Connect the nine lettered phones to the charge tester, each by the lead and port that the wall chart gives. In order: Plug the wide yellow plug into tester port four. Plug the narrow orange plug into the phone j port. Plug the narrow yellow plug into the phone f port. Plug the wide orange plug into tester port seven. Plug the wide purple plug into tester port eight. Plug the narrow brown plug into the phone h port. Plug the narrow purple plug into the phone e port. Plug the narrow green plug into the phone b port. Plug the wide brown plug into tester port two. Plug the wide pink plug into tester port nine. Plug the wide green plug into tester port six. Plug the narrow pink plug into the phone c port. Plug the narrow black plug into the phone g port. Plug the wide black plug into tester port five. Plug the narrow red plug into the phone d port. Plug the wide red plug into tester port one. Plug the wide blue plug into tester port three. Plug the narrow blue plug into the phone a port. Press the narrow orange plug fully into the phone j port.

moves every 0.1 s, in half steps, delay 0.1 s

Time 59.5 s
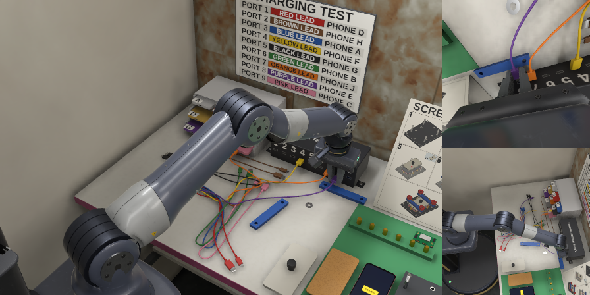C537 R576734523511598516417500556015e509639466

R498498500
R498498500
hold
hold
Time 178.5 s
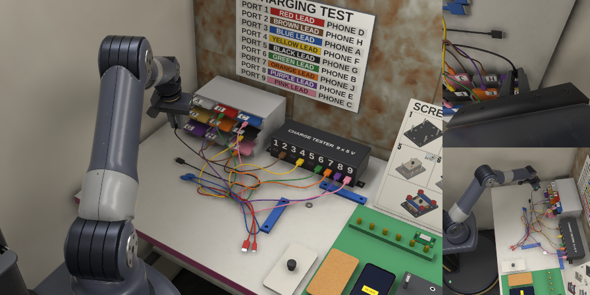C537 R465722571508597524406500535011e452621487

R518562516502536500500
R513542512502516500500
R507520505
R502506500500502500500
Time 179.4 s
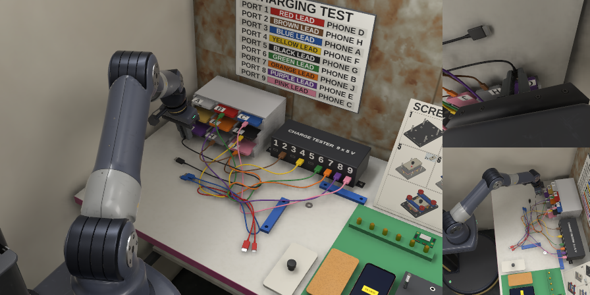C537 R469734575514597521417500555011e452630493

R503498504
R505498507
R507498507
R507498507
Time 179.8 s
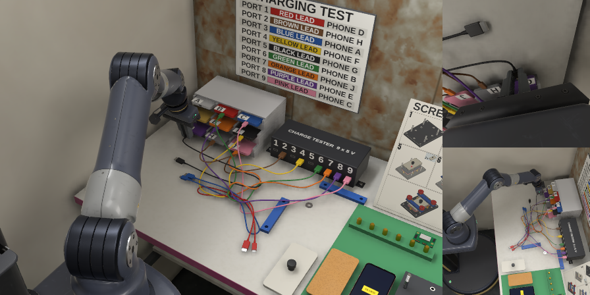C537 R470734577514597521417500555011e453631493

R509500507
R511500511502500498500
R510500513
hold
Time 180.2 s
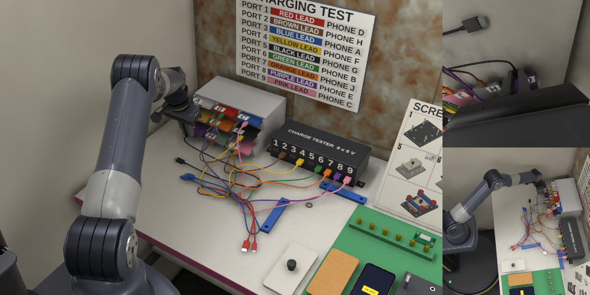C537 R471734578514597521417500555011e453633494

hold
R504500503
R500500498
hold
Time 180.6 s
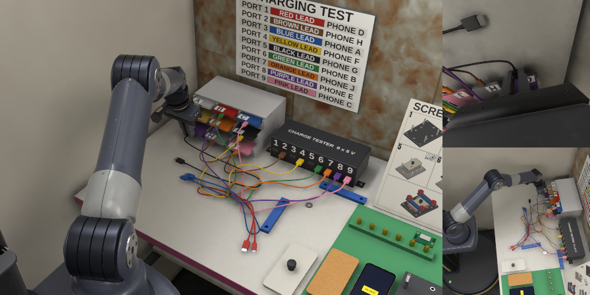C537 R471734578514597521417500555011e453632494

hold
R500498498
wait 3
R500498498500500500510
R500498498500500500505
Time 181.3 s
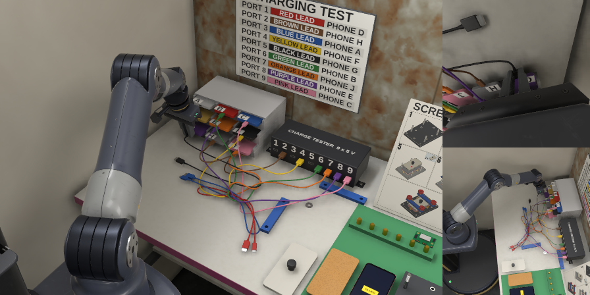C537 R471734578515597522417500555012e453632494

hold
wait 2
R501484496
R499464492
R497446490500480500500
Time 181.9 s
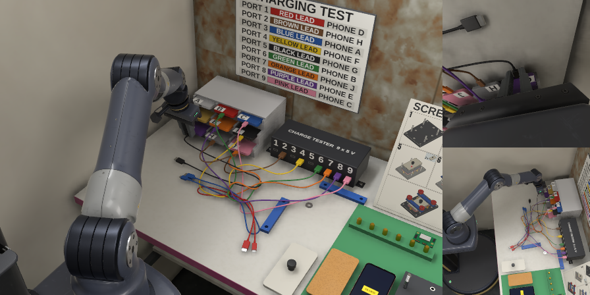C537 R470732578515597521417500555016e453630492

R498440488500456500507
R498442484500442502500
R495452477500438502500
R494464471500436500500
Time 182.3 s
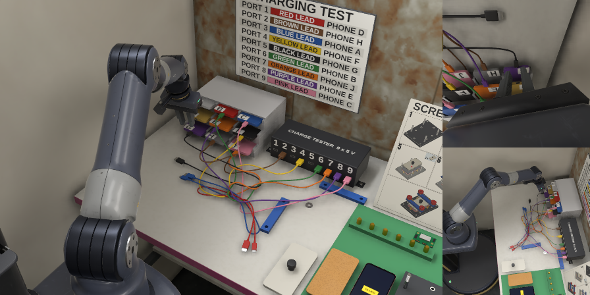C537 R470720575506597525403500524023e455620486

R495474463500436500500
R496482457498436500500
R496488453498436500500
R496494451500436502500
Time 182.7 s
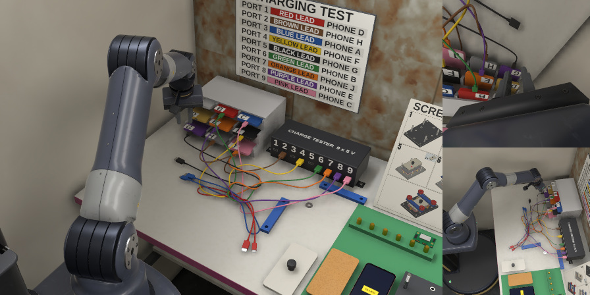C537 R468715567494597525403500476023e457614480

R495498449500436502500
R495504445500436500500
R495510443500436500500
R496520453500450500500
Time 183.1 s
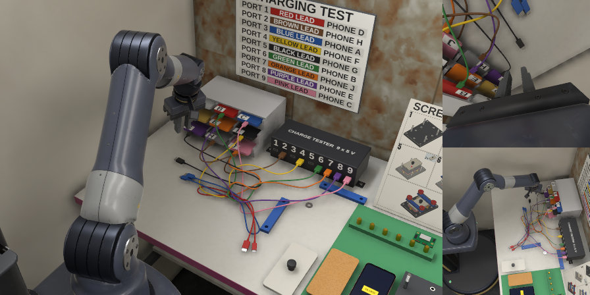C537 R467716556483597520425500434023e460610476

R498534469498470500500
R500530484498486500500
hold
R500500498
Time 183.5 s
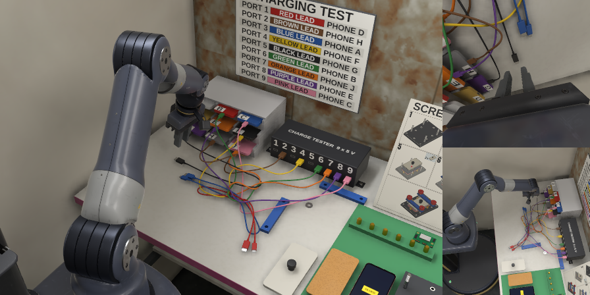C537 R467721551479597515440500420023e461612477

hold
hold
R496524499500498500500
R494552501
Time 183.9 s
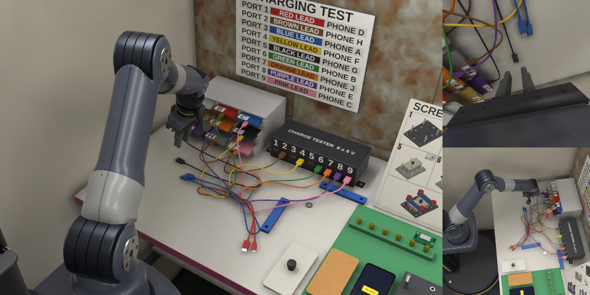C537 R467723551479597515440500420023e461613478

R494564503
R496558501
R496544499
R496532499
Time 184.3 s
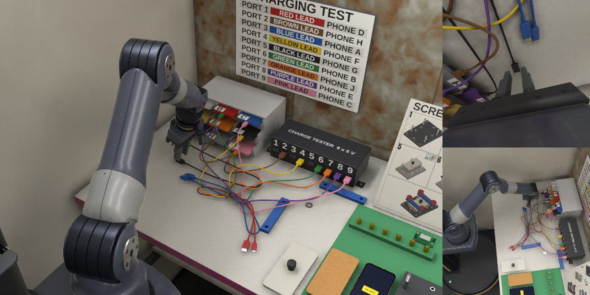C537 R465736552479597515441499420023e462620484

R498522500
R500516498
hold
R500502498502500500478
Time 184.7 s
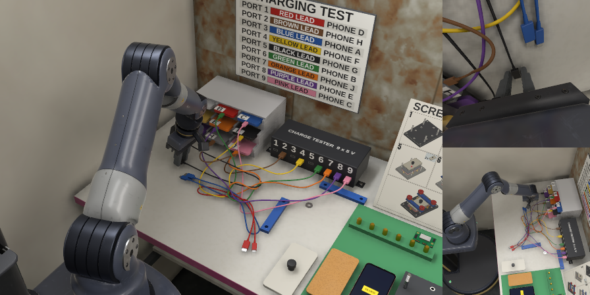C537 R465740552479597515441500420023e462622486

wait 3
R502502498
hold
hold
R504482499
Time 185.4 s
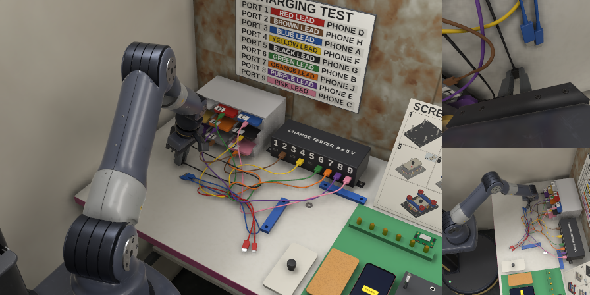C537 R465740552479597516441500420015e462622486

R508458497500502500500
R519432494500512500500
R534414490500524500500
R548410486500532500500
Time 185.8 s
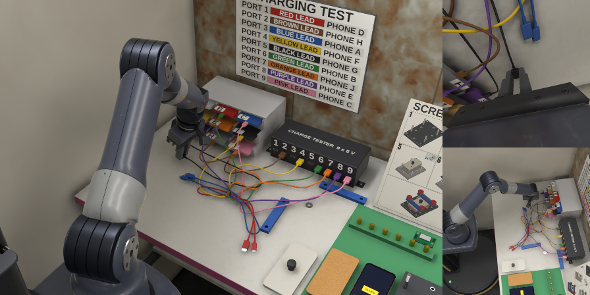C537 R468729552480597517435500424015e462614479

R560420486500536500500
R571440483498536500500
R579460482498536500500
R583474483500536500500
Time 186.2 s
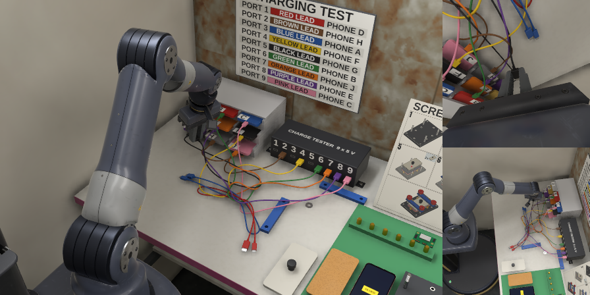C537 R482714548485597521417500444015e466607471

R583484481500536500500
R583490481500538500500
R579494482500538498500
R579496482500536498500
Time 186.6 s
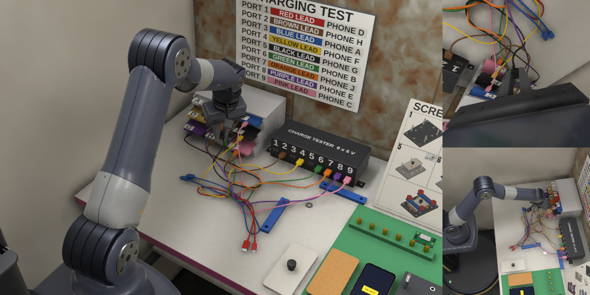C537 R501711545491597524405499469015e473607468

R579498482500536500500
R577498480500536500500
R579498480500536498500
R581500480500538498500
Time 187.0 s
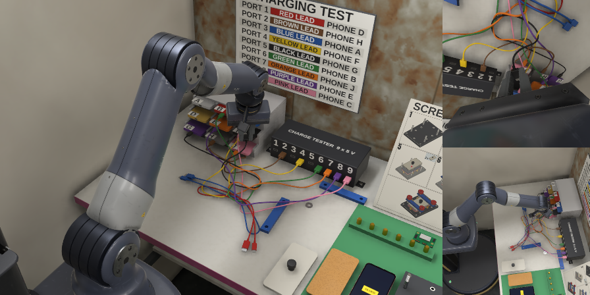C537 R518711541498597526400499497015e479609466

R583502481500538498500
R583508479500538498500
R583516479500536500500
R585532479500536500500
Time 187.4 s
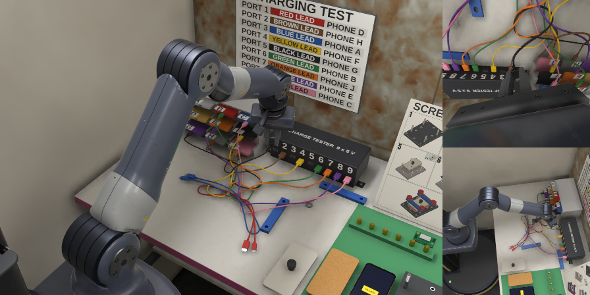C537 R537712537506597525403500526015e487614465

R581548480500536498500
R567564485500532498500
R552576489500528498500
R537564497500518498500
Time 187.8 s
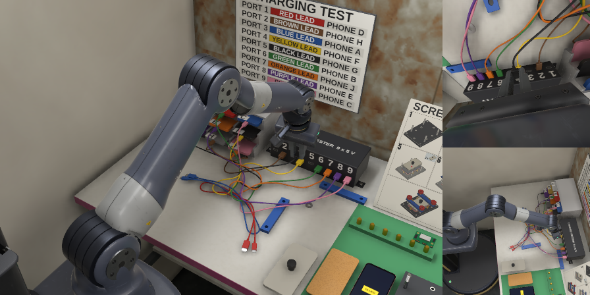C537 R553725533512597522413499549015e496625468

R522546503500508498500
R510522503
R502508500502502500500
hold
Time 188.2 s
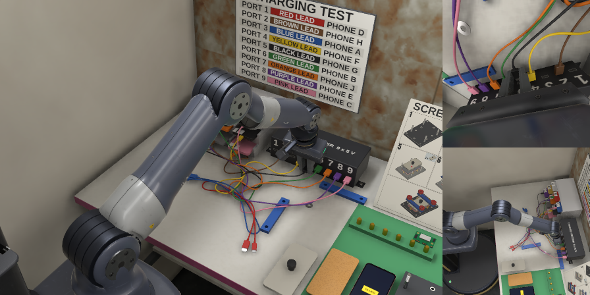C537 R557734534514597522416500555015e499630470

R498498498500500500500
hold
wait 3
R498498500
hold
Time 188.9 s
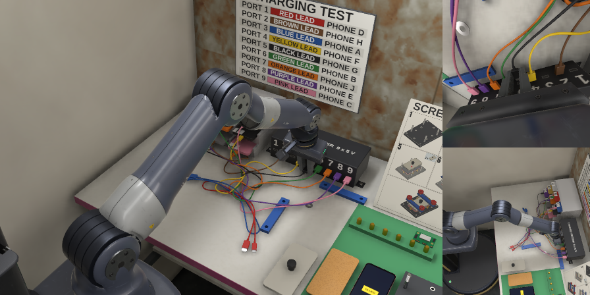C537 R557734534514597522417500555015e499630470

hold
hold
R502498502
R503496504
R503496506
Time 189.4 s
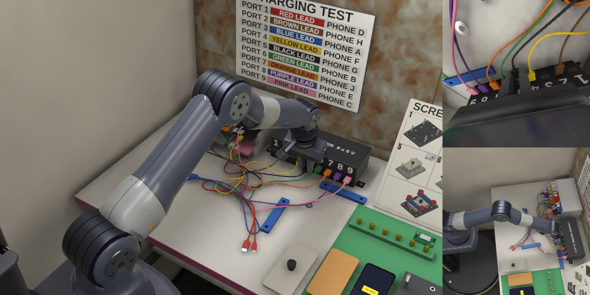C537 R557733534514597522417500555015e499630471

R503496508
R505498509
R507498509
R507498509
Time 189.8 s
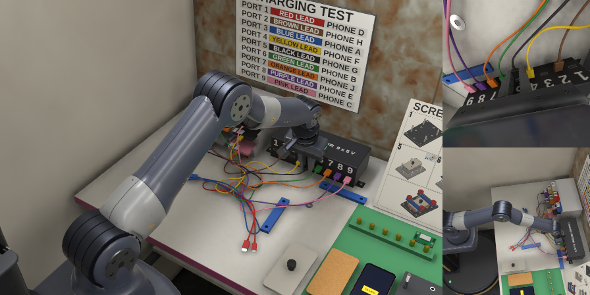C537 R558733536514597521417500555015e499632472

R507498511
R508498515
R510498515
R512498518
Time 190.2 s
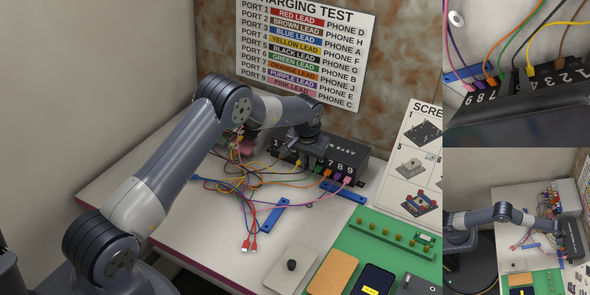C537 R559733537513597520417500555015e500634472

hold
R505498509
R503498506
R500498502
